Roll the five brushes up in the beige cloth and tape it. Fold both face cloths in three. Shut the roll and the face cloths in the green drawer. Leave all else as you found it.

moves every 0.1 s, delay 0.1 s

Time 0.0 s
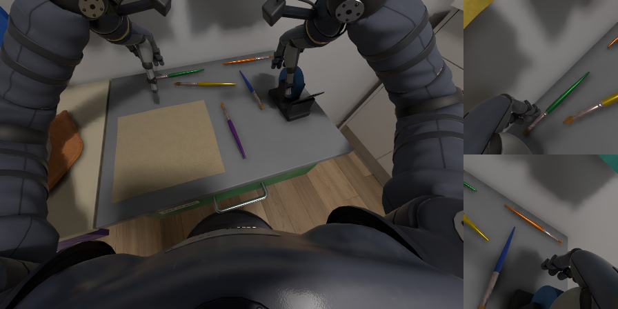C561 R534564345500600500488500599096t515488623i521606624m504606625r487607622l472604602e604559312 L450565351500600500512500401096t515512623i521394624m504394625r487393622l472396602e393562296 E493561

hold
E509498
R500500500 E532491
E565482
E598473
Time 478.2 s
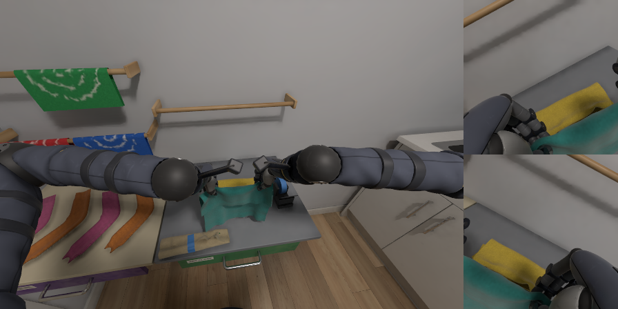C539 R522594329477597500486496599002t516540623i521558625m504556625r488558621l472554609e617548290 L487594325522597506514503401001t517459622i521442625m504444624r488442621l473445609e400550304 E500539

L501500500
hold
hold
hold
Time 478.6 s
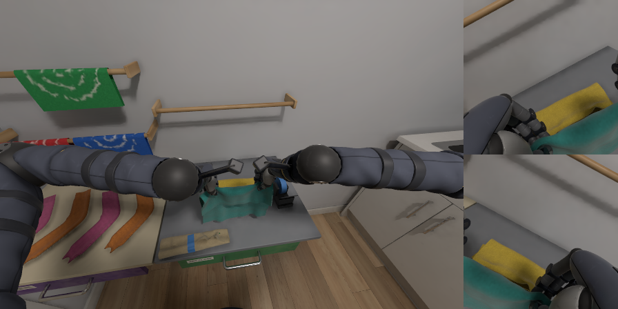C539 R522594329477597500486496599002t516540623i521558625m504556625r488558621l472554609e617548290 L488594325522597506514503401001t517459622i521442625m504444624r488442621l473445609e400550304 E500539

hold
hold
hold
hold
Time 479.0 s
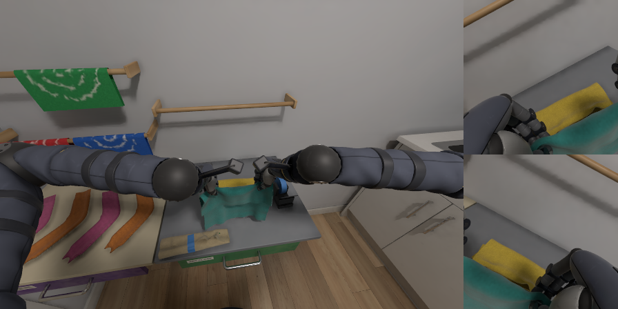C539 R522594329477597500486496599002t516540623i521558625m504556625r488558621l472554609e617548290 L488594325522597506514503401001t517459622i521442625m504444624r488442621l473445609e400550304 E500539

hold
hold
hold
hold
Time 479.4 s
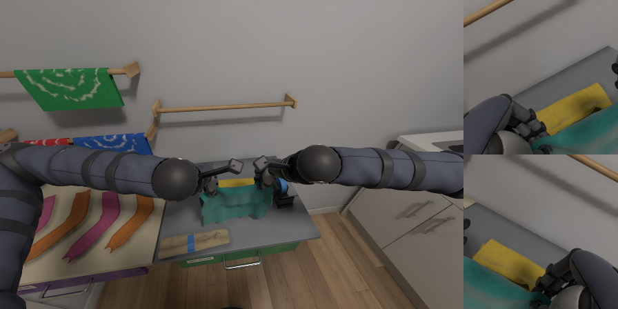C539 R522594329477597500486496599002t516540623i521558625m504556625r488558621l472554609e617548290 L488594325522597506514503401001t517459622i521442625m504444624r488442621l473445609e400550304 E500539

hold
hold
R500502501 L500501501
R499504503499500500500 L499503503
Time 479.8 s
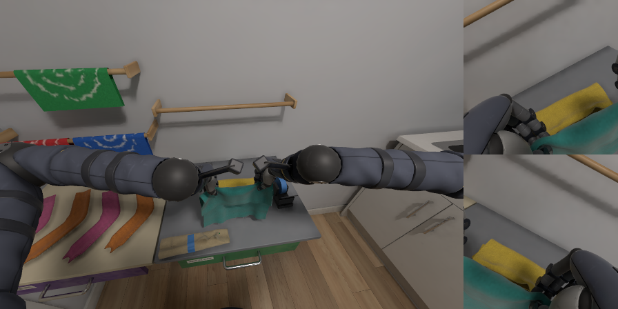C539 R522594329477597500486496599002t516540623i521558625m504556625r488558621l472554609e617548290 L488594325522597506514503401001t517459622i521442625m504444624r488442621l473445609e400550304 E500539

R499507506 L499506506499500500500
R499509508499500500500 L499509508
R499510510 L498511510499500499500
R498511510499500500500 L498511511499500499500
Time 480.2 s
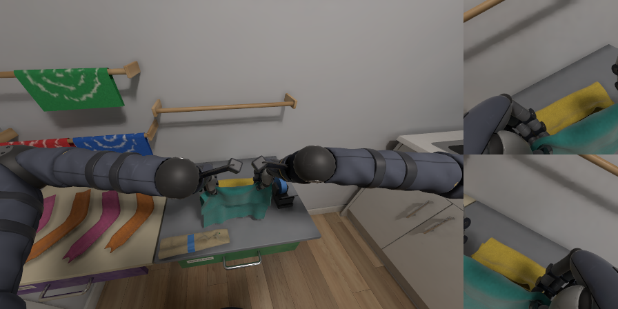C539 R522598332477597499486498599002t516540623i521558625m504556625r488558621l472554609e616550291 L487597327522597505514502401001t517459622i521442625m504444624r488442621l473445609e399553304 E500539

R498511511 L498511511499500500500
R498510511499500500500 L498510511
R499510511 L499510511499500500500
R499511511 L499511511
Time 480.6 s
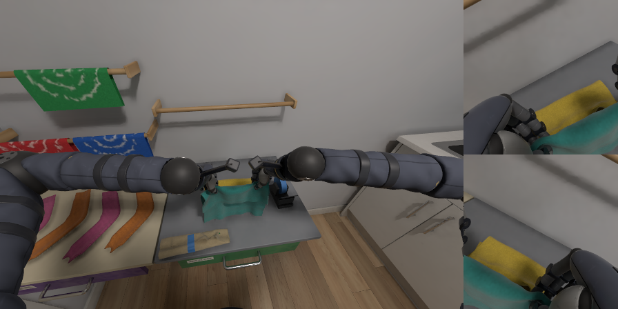C539 R521602337477597497486500599002t516540623i521558625m504556625r488558621l472554609e614553293 L486602332522597504514501401001t517459622i521442625m504444624r488442621l473445609e398556303 E500539

R498511511499500500500 L498511511
R498511511 L498511511499500499500
R498511510499500499500 L498511510
R499512510e495501505 L498511510499500500500e501503500
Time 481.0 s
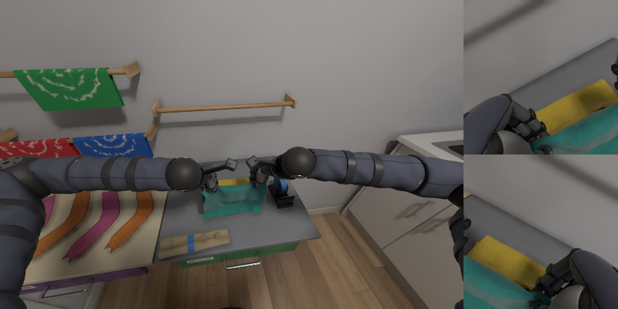C539 R520607342478597496486501599002t516540623i521558625m504556625r488558621l472554609e612555295 L486607337523597502513499401001t517459622i521442625m504444624r488442621l473445609e397559303 E500539

R499512510499501500500 L499512510e502502501
R499511510 L499512509499500500500
R498511510499500500500 L499512509
R499512510 L498512509
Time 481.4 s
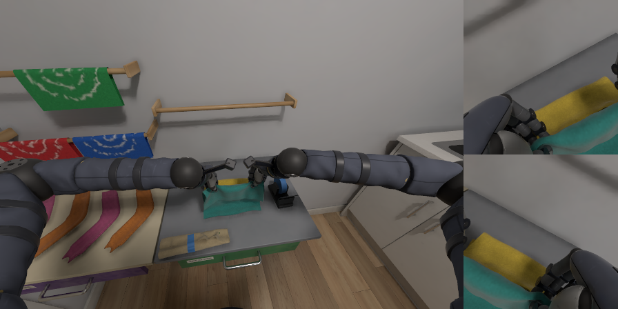C539 R520612346478597495487502599002t516540623i521558625m504556625r488558621l472554609e610556297 L485612341522597500513497401001t517459622i521442625m504444624r488442621l473445609e398560303 E500539

R499513509 L498512509
R498513508501500500500 L499512509
R499513508 L499513509501500500500
R499512508502500500500 L499513508502500500500
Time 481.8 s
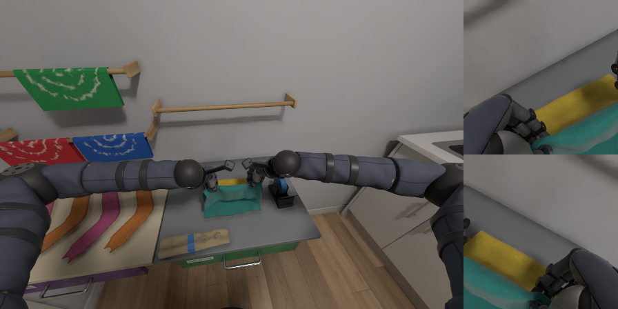C539 R519618350478597495486502599002t516540623i521558625m504556625r488558621l472554609e608559298 L485618345522597501513497401001t517459622i521442625m504444624r488442621l473445609e398563303 E500539

R499512507 L499512507
R499511506501500501500 L499511506501500500500
R499508505501500501500 L499508505
R500505503 L499505503501499500500
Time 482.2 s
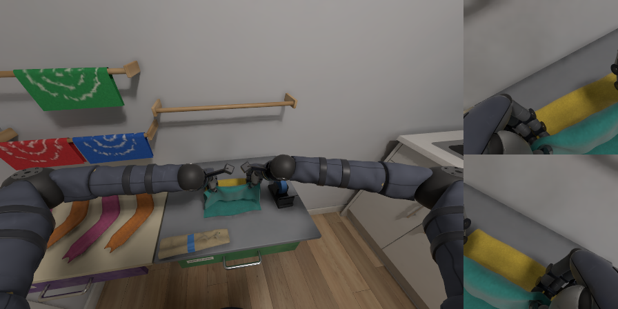C539 R519623353477597496486501599002t516540623i521558625m504556625r488558621l472554609e607563299 L484623349522597502513499401001t517459622i521442625m504444624r488442621l473445609e399566303 E500539

R500502501
hold
L500500500
hold
